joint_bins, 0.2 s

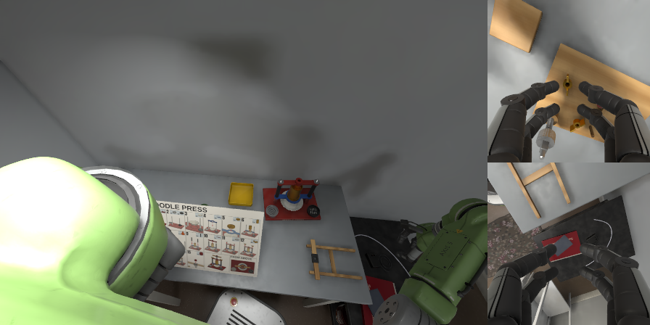R joints 21 -1 60 50 127 139 107, 511 -359 190, 0 0 -100, 100 -2 0, 31, tips 18 -24 147, 18 23 147, -18 23 147, -18 -23 146. L joints 82 24 29 35 33 -105 -92, 154 721 71, 0 0 -100, -73 68 0, 26, tips 19 21 146, 18 -21 147, -18 -21 147, -18 21 147. Torso joints 816. Base. Head 28 50. Camera 100 38 858, 56 30 -77, 47 -88 0

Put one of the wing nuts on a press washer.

128 128 128 128 128 128 128 62 128 128 128 128 128 128 128 128 128 128 128 128 128 132 119 125 123 140 123 32 128 126 128 128 130 128 128 130 128 128 126 128 128 128 128 128 128 128
